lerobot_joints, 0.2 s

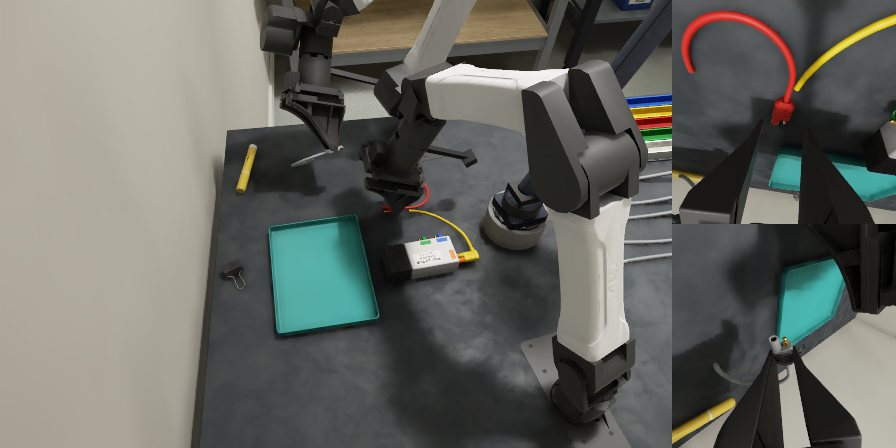R joints -4 -20 136 43 45 -1, 272 -195 101, 30 69 -66, -21 72 66, 16. L joints 76 27 91 51 111 65, 185 -94 33, 39 -8 -92, 15 99 -2, 37. Camera 413 436 700, -13 -60 -79, -96 26 -4
{"right_j1.pos": -4.4, "right_j2.pos": -19.7, "right_j3.pos": 136.0, "right_j4.pos": 43.5, "right_j5.pos": 44.7, "right_j6.pos": -0.9, "right_grip.pos": 21, "left_j1.pos": 75.8, "left_j2.pos": 26.9, "left_j3.pos": 90.8, "left_j4.pos": 51.5, "left_j5.pos": 111.2, "left_j6.pos": 65.1, "left_grip.pos": 49}

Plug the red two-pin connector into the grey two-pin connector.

{"right_j1.pos": -4.4, "right_j2.pos": -19.7, "right_j3.pos": 136.0, "right_j4.pos": 43.5, "right_j5.pos": 44.7, "right_j6.pos": -0.9, "right_grip.pos": 8, "left_j1.pos": 76.1, "left_j2.pos": 27.9, "left_j3.pos": 93.0, "left_j4.pos": 47.1, "left_j5.pos": 111.6, "left_j6.pos": 64.1, "left_grip.pos": 49}
